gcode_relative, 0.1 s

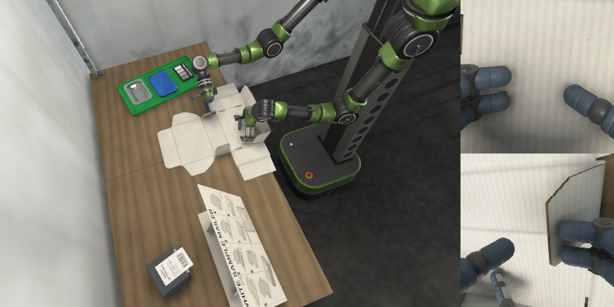R 699 -82 62, 1 28 -96, -2 -96 -28, 35, tips 0 -27 129, 12 25 130, -12 25 130. L 597 45 8, 41 5 -91, -2 -100 -7, 40, tips 0 29 129, 12 -28 131, -12 -28 131. Base. Camera 856 775 1114, -13 -50 -86, -94 34 -5

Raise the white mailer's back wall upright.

T1 G91 G1 X-0.2 Y-11.0 Z-4.6 A-2.6 B-0.1 C0.1 S32.0
T2 G91 G1 X0.0 Y0.0 Z0.0 A0.0 B0.0 C0.0 S57.7
